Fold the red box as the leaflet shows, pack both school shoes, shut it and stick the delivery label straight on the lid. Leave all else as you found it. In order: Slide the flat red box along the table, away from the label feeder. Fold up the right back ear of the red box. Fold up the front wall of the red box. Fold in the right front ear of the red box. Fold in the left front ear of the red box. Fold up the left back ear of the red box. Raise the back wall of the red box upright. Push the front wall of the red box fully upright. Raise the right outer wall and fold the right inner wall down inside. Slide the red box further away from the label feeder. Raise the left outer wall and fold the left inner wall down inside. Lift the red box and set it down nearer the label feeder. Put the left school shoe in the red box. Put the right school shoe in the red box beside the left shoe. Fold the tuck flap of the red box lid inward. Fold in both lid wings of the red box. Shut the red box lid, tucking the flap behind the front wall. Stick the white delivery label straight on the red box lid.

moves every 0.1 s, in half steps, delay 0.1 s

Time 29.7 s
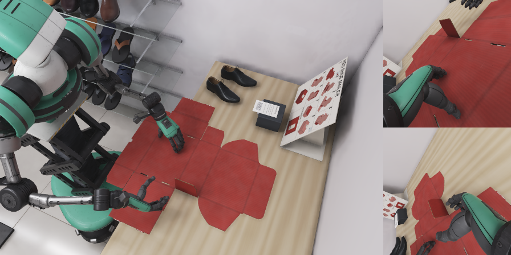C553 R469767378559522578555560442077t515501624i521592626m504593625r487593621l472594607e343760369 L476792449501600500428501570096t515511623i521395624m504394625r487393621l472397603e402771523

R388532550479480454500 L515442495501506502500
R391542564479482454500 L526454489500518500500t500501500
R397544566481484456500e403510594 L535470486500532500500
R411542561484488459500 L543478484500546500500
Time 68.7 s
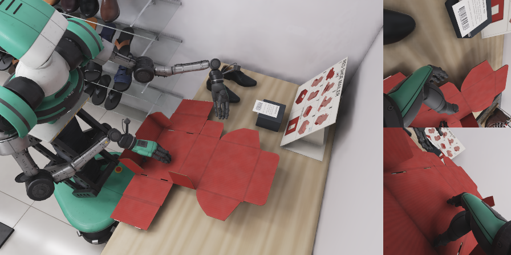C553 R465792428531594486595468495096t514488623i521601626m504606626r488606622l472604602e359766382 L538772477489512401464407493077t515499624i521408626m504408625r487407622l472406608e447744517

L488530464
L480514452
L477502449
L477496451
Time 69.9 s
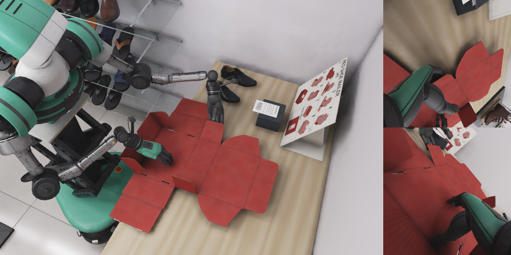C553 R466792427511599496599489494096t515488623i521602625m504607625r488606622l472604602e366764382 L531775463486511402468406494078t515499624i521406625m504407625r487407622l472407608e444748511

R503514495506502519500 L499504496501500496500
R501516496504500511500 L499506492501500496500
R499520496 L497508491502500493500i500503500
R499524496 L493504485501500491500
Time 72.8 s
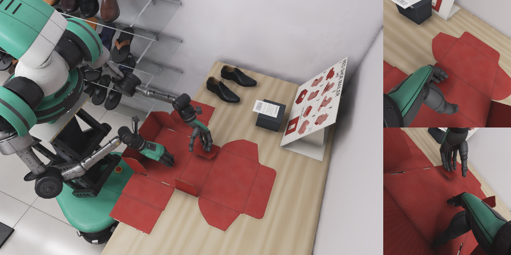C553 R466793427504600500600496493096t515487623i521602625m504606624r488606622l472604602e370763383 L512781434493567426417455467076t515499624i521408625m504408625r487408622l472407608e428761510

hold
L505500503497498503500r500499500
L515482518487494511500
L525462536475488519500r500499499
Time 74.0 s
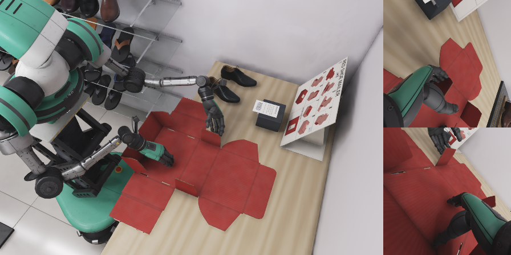C553 R466792427503600500600497493096t515488623i521602625m504607625r488606622l472604602e370763383 L529771452483521404432426496076t515499624i521408625m504408625r487407621l472407608e435757513

R511484496 L553502463484532453500
R524470496 L545502464487526460500
R534462501501498502500t500499500 L528502465491516473500
R534470508501494502500 L511502469497506486500
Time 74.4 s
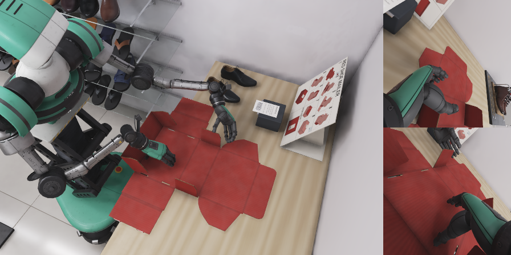C553 R469789427501600500600499494096t515489623i521602625m504606626r488606622l472604602e372762383 L538772444469517407415450520076t515499624i521408625m504408625r487407621l472407608e446745507

R528478516500482500500 L499502471
R521488518500470500500 L491500472501500497500
R516494522500456500500 L484500472
R515498525500446500500 L483500474500500500500
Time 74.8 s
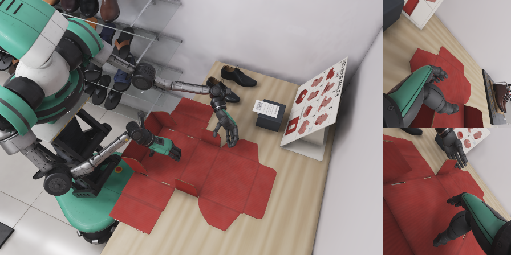C553 R474785430500600500600500509096t515488623i521602625m504606626r488606622l472604602e379759384 L537772439468518407414454521076t515499624i521408625m504408625r487407621l472407608e449741503

R513500525500436500500 L482502477
R510502524503432501500 L485500482
R509502522503434501500 L491502491
R508504523503436501500
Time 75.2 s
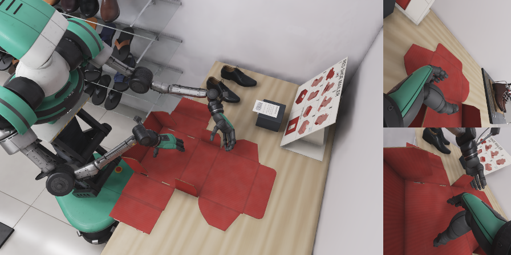C553 R477785435500600500586500551096t515488623i521602625m504606626r488606622l472604602e384755382 L534772434468518407414454521076t515499624i521408625m504408625r487407621l472407608e445746502

R508506523500444500500 L500500500
R506508519502456499500
R504504511502474499500
R501502504
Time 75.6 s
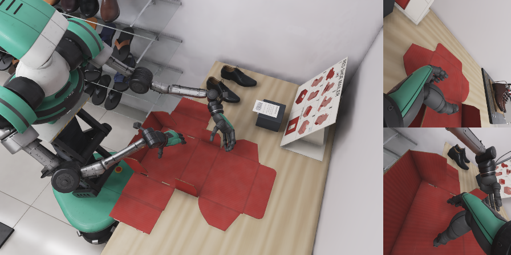C553 R478786439500600500563500578096t515488623i521602625m504606626r488606622l472604602e390750382 L534772434468517407414454521076t515499624i521408625m504408625r487407621l472407608e445746501

hold
hold
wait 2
R501504504500496500500
R503510508500492500500
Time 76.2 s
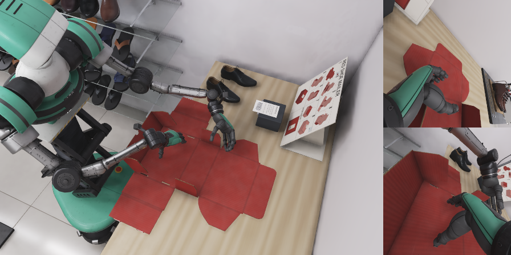C553 R479786439500600501562499579096t515488623i521602625m504606626r488606622l472604602e390750383 L534772434468517407414454521076t515499624i521408625m504408625r487407621l472407608e445746501

R503516508
R501520504
R498522501
R497522499
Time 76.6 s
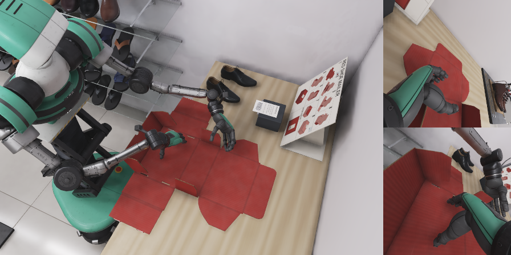C553 R479789440500600501559499581096t515488623i521602625m504606626r488606622l472604602e391750384 L534772434468517407414454521076t515499624i521408625m504408625r487407621l472407608e445746501

R497522499
R500522500
R497526499
R497532499497500503500m499501500
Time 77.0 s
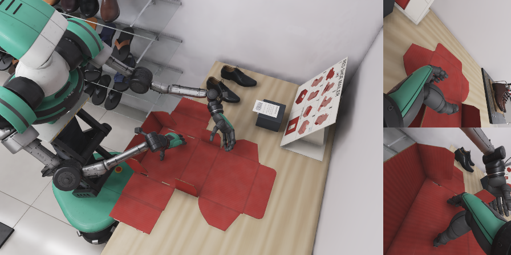C553 R479792440501600502559498581096t515488623i521602625m505606625r488606622l472604602e390751385 L534772434468518407414454521076t515499624i521408625m504408625r487407621l472407608e445746501

R497534499
R497538499i501504499
Ri501505499m499502502
Ri501505498m499503502
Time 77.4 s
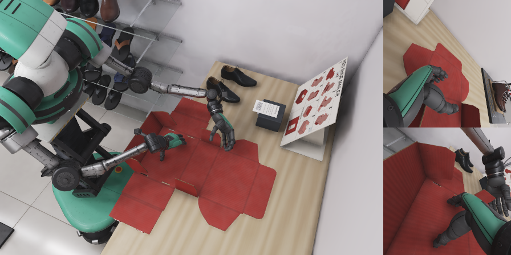C553 R479792441504600503559496581096t515486622i521602625m504604624r488606622l472604602e390751385 L533771434468518407414454521076t515499624i521408625m504408625r487407621l472407608e445746501

Rt500503501i500503499
Ri500501500m499504503
Ri500499500m499505502
Rt500504502i500498501m499506503
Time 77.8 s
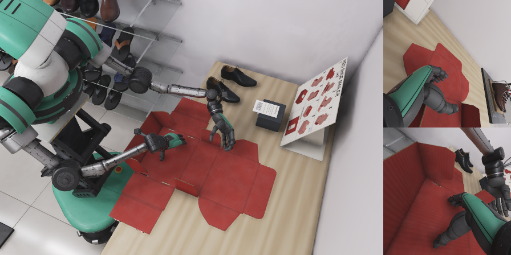C553 R479792441504600503559495581096t515486622i521608624m504604624r488606622l472604602e389752385 L533771434468518407414454521076t515499624i521408625m504408625r487407621l472407608e445746501

hold
L509506501
Rm498507501
Rt500503501
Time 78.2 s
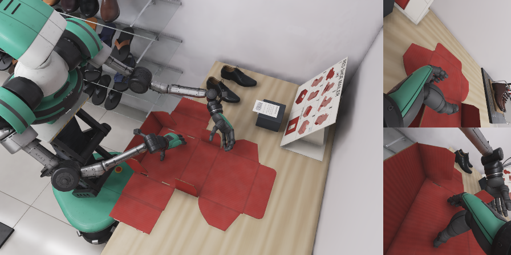C553 R479792441505600504559494581096t515487623i521606624m504604626r488606622l472604602e389752385 L533771434468518407414454521076t515499624i521408625m504408625r487407621l472407608e445745501

Rm498508501 L506504500
hold
Rm498508500
Rm498509500 Lt500497500i500505500m500504500r500505500l500504501
R499540498t501503501 L502504506t500496500i500506500m500505500r500506500l500505501
Rm498509499 L496504508t500496500i500506500m500505500r500506500l500505501
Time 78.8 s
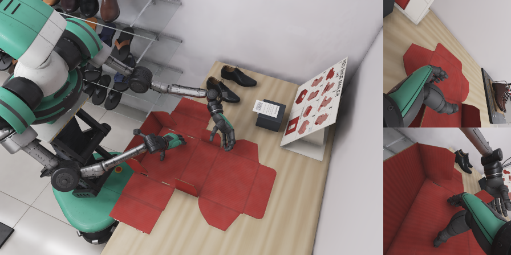C553 R479792440505600504559494581096t515488623i521606624m504605626r488606622l472604602e389752384 L534772434468518407414454521072t515498624i521411625m504410625r487410621l473411609e446745501

Rm498510499 L493506511t500496500m500505500r500504500
L491504509t500496500i500502500l499498499
Rt500502500 L487500511t500499500i500502500m500501500l499495499
Rt500500499 L482496510497502499500t500492500i500505500m500502500l498494498e480524523
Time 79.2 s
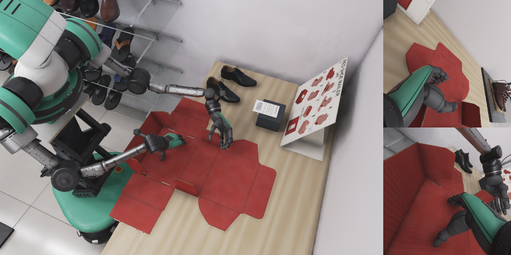C553 R479792440504600503559495581096t515488623i521606624m505605625r488606622l472604602e389752384 L531771436468518407413455521063t515493624i521415625m504415625r487415621l474415610e443749503

Rt500499499m497511499 L478490511497506497500t500491500i500505500m500502500l498496499e483522531
Rt499496499 L479486513497506497500t500499500i500499500m499500500
Rt499495499 L477482514497506497500m500499500l496502500
Rt499496499 L475482513494504496500l496504501
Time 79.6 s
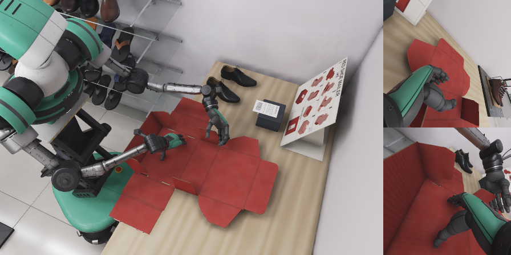C553 R480793441504600503559495581096t515486621i521606624m503609624r488606622l472604602e389752385 L527768438465518408412459525056t515488625i521418625m504416625r487415621l475408608e440752507

Rt499498499 L473480513494504496500l495503500
Rt499499499m499502501 L469480515494504494500l496506501
Rt499500499m499499502 L466480518494504494500l496507501
Rm500495503 L460482520494504494500l496506501
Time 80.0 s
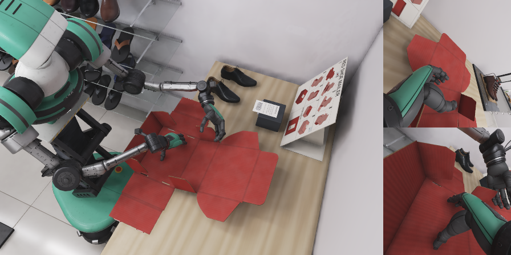C553 R480793441503600503559496581096t515484621i521605624m502616623r488606622l472604602e390752385 L521762441463516408411466530060t515490625i521416625m504416625r487415621l473410608e435756510

Rt499499500m500493503 L456484521494504494500l496506501
Rt499499500i499501500m501491504 L454488521493502492500l497506502
Rm501489504 L451492523493502492500
Rm501487504 L445496525492502490500l496504502
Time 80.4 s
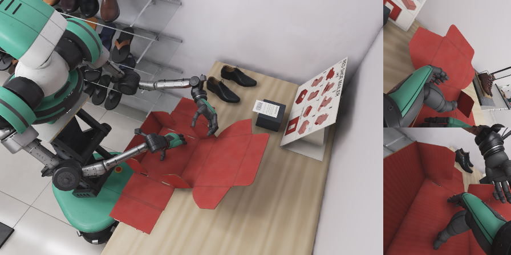C553 R480793441504600503559496581096t515484621i521605624m503616624r488606622l472604602e390752385 L512758445462515409409475534060t515490625i521416625m504416625r487415621l473414609e428762514

Rm501485504 L444500527492502490500l496505501
Rm502484504 L443506525490502489500l496504501e443524532
Rm502482503 L447510524491502491500l496503501e444518540
Rm502481503 L450514521492502490500l497502501e447514532
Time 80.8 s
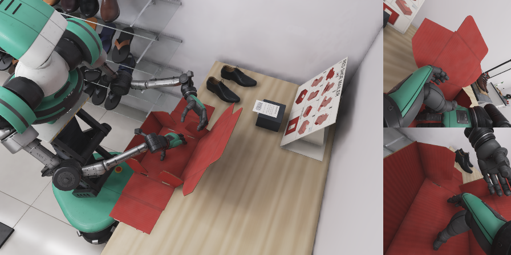C553 R480793441504600503559495581096t515484620i521604625m503615624r488606622l472604602e390752385 L501757450462514409408486536060t515491625i521416625m504416625r487415621l472418610e418767518

Rt499501500i500503499m502479503 L456516519493502492500l497500500
Rm503478504 L463518516493502492500l498499500
Rm503477504 L471518514494502494500l498498500
Ri500502499m503475503 L478514509
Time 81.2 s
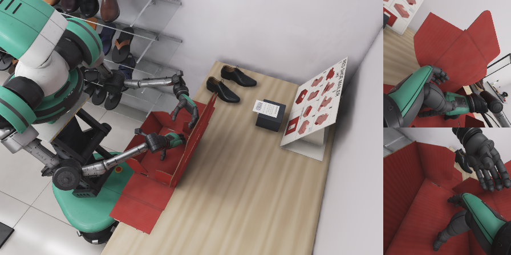C553 R480793442504600503559495581096t515483620i521606624m503614623r488606622l472604602e390752385 L492759454462513409408495538060t515491625i521416625m504416625r487415621l471416610e408769523

Rm503474504 L489510504498500501500l497498500
Rt498502500m502473503
Rt498504500m502474503
Rt498505501m502474503
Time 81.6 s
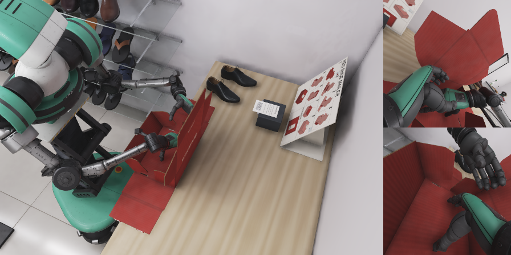C553 R480793441504600503559495580096t515481619i521605624m504610624r488606622l472604602e390752385 L490760455462513408408497538060t515491625i521416625m504416625r487415621l471413610e404770523

Rt498503501i500505498m502479502r500505497l500503498
R493528492t498498499i501510495m502482502r500506497l500504497 Ll498501500
R494516494t498498498i500507496
R493502492t499497498i500503498m502486502l500504497
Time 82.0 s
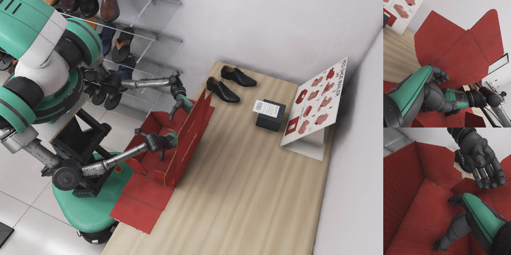C553 R480793441504600503559495580096t514481619i521609623m504605623r488611619l472606601e390752385 L490760455462513409408497538060t515491625i521416625m504416625r487415621l471414610e404770523

R490486489t501500500m501488502 Ll498500500
R477460476t502502502m500493501
R464432461t502503502m499505500 Ll498499499
R458414455502504499500m499515499l499504498
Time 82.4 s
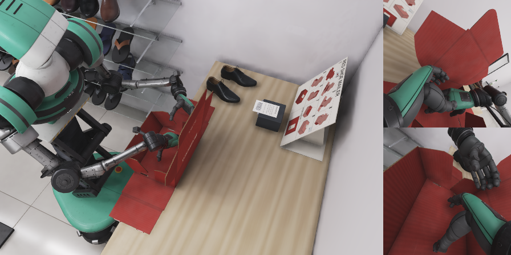C553 R477787438501600501559499581096t515481619i521607624m505594625r488612619l473607600e389751383 L490760455462513408408496538060t515491625i521416625m504416625r487415621l472414610e404770523

R461406460508508497500t500501501m499515498 Ll498499500
R469396470520520491500m499510498l499502499e461496452 Ll498501500
R478390478534534482500m499505498 Ll498501500
R471404489541542478500 Ll498500500
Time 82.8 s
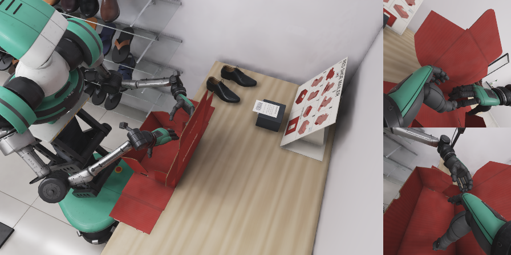C553 R470768431507599509566489574096t515482620i521607624m504610623r488612619l472610598e383750373 L490760455462513408408496538060t515491625i521416625m504416625r487415621l473414609e404770523

R458428499543542477500
R433464514541538478500
R408498526540536480500 Ll497501500
R394526535535530484500 Ll497500500
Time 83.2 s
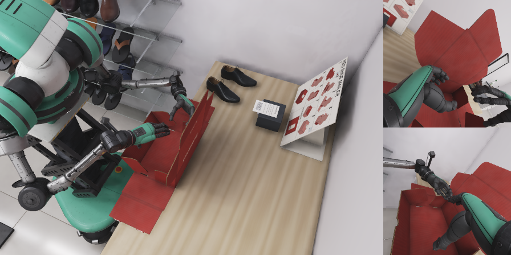C553 R460755432528590532579459546096t515483621i521607624m504612622r488612619l472609599e364756369 L490760455462513409408496538060t515491625i521416625m504416625r487415621l474413609e404770523

R395542539530524488500e333532543 Ll497501501
R422552530520514491500e368514540
R456560519511506496500e415500524 Ll497500500
R489564504e463496504
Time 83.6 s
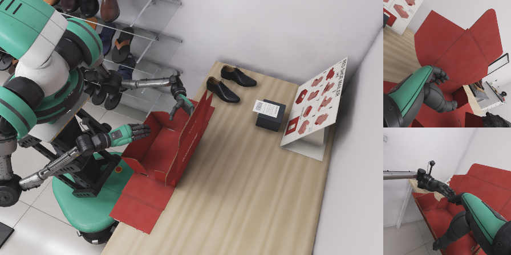C553 R443764438541581542580446526096t515483621i521607624m504612622r488612619l472609599e333763376 L490760455462513409408496538060t515491625i521416625m504416625r487415621l473414609e404770523

R508566497e491496497 Ll498499500
R520540491e511500494 Ll498500500
R532502487e527502493 Ll498500500
R539476483e539502491
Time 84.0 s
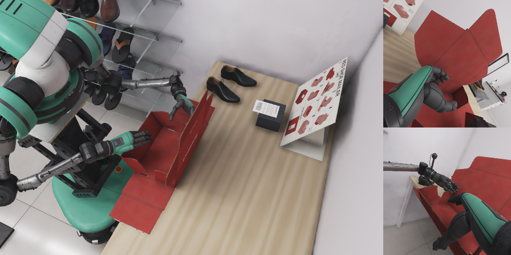C553 R445773438541581543580446525096t515483621i521607624m504612622r488612619l472609599e329763376 L490760455462513408408496538060t515491625i521416625m504416625r487415621l473414609e404770523

R540472482e543502490 Ll498499500
R540476482e541500491
R540484482e539500491 Ll498500500
R537488484e534498493
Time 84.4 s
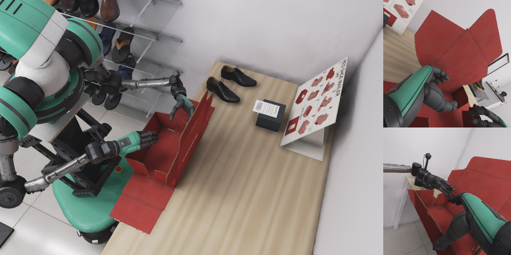C553 R453768434541581543580446525096t515482620i521607624m504612622r488612619l472609599e338763374 L490760455462513408408496538060t515491625i521416625m504416625r487415621l474413609e404770523

R531492485498502501500e527498493
R520494491e518498496 L498508501496502493500e496502501
Re508500497 L495514504488502483500l498501501e494502506
R502500499 L493518504481502475500e491500511
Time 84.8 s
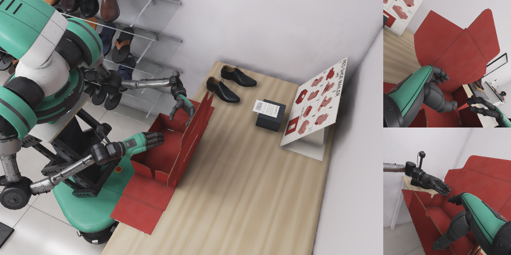C553 R458767432541581542581447525096t515482620i521607624m504612622r488612619l472609599e343762373 L490760455462513409408501539060t515491625i521416625m504416625r487415621l474413609e404770523

Rt500501499 L493520504479502469500e491502505
L493522504478502465500l497501500e495502497
L493524504475502464500e501500497
Rt499500500 L493524504476502466500l496500500e506498498
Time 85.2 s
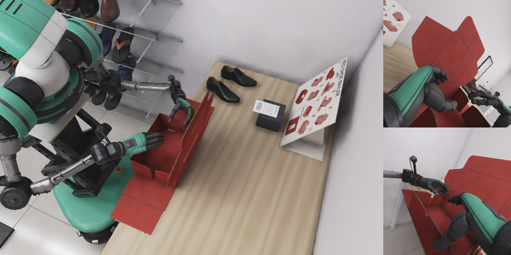C553 R458767432541581542581446525096t516483620i521607624m504612622r488612619l472609599e344763373 L488763456463509408412527538060t515491625i521416625m504416625r487415621l476415609e403771525

L494524506477500468500l496499500e511498494
Rt499500501 L495522504480500473500l496499500e515498495
L497520503482502477500e516498491
L497518503489502485500l496500500
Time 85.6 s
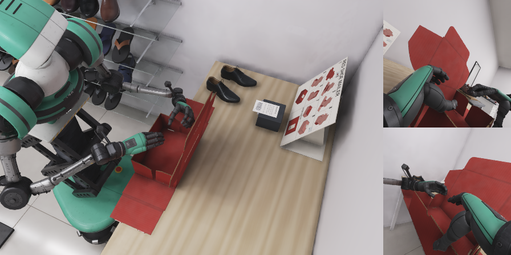C553 R458767432541581542581446525096t515483620i521607624m504612622r488612619l472609599e344762373 L487766457463504407421552533058t517488625i521416625m504416625r487415621l475412609e405770524

Lt498504499l496501501
Lt494506499l497502501
Lt493508499l498503501
Lt492510499
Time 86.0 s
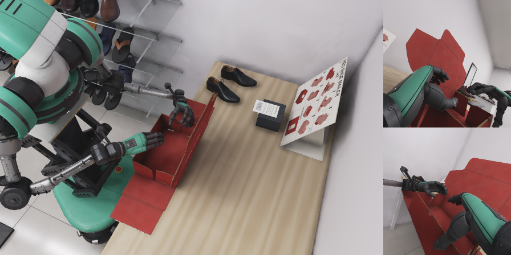C553 R458767432541581542581446525096t515483620i521607624m504612622r488612619l472609599e344762373 L487766457463504407425557533054t519485625i521416625m504416625r487415621l473412609e407770523

Lt492511499l498503501
Lt491511498
R504500501 Lt491512498
Lt490512498l499502500
Lt490512498
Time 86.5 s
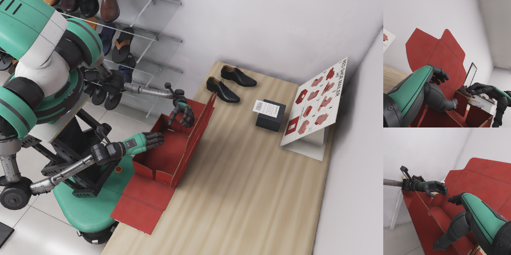C553 R458767431541581542581446525096t515483620i521607624m504612622r488612619l472609599e344762373 L487766457463504407425557533057t518488624i521416625m504416625r487415621l473413609e407770524

Lt491513498
Lt496502500i500502500m500501500l499499500
Lt498494500i500505500m500503500l499500500
R495494497501500502500t500504502i500495501m500496502r500496502l500493504 Lt499485499i500509500m500505500
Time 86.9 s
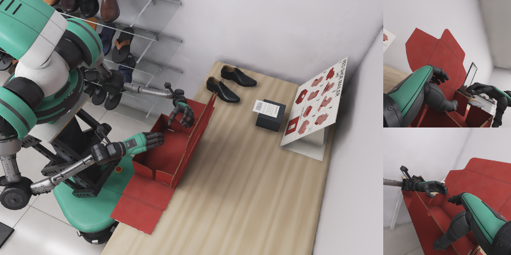C553 R458767432541581542581446525096t515483620i521607624m504612622r488612619l472609599e344762373 L487766457463504407425557533057t517488625i521417625m504416625r487415621l473413609e407770524

R474472485501502508500t500509504i500490502m500490503r500491503l501489507 L499514496t498485498i500508500
R454452465498506520500t500512504i500487501m500488503r500488502l501488506 L497512492497500503500t497495499i500502500m500501500
R455444435498518539500t500511502m500489501r500490501l500496502 L498510488497500505500t496504500i500497500m500499500
R466450410499528553500t500508501m500490500l500499501 L498510488t497510501i500495500m500498500
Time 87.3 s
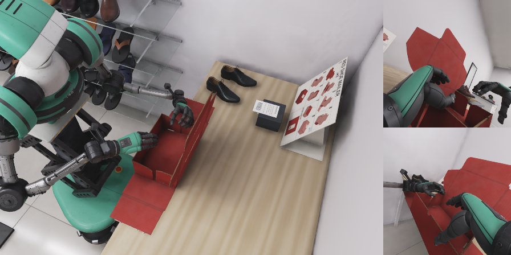C553 R452761427535584541586454523089t515493624i520593627m504601625r488601621l473597606e342761370 L486766457463504407425557533036t518473623i521424625m504420625r487415621l475412608e406770523

R474464397502534558500t500503500i501501499m500496500r499494500l500498501 L498510488t497511501i500495500m500498500l498501501
R473480393511532551500t500504500m500496500r499494500l500498501 L496512489499500504500t497510501i500496500m500498500
R467500395525530536500t500501500i500499500m500499500l500498501e459478478 L494512489500500506500t497509500m500498500
R462520397536526520500t500508501i500495500m500497500r500498500e415490499 L494512489i500498500
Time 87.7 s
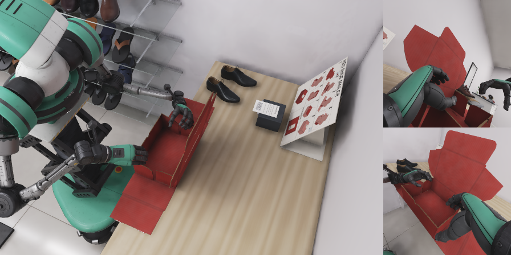C553 R444755407512590541599487501079t515499625i521592626m504594625r487594621l473594607e344755362 L486766454462504407424556533048t519481625i521419625m504418625r487415621l475412609e406770523

R458540398547524508500t500501500i500501500m500499500e390502524 L495512491t497507500e494502502
R456554399552526498500t500504500i500499500m500498500e389510547 L496512493497498505500e496500506
R455564403556528490500t500496499i500503500m501500500e400522573 Lt496506500i500499500
R449568411556528485500t500498499m500501500e420528590
